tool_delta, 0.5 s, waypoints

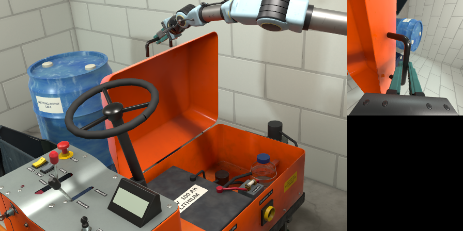R -110 495 1696, -53 50 68, -38 -86 34, 14. Camera 1060, -4 45 89, 100 9 0

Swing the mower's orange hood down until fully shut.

R487446417507500498486
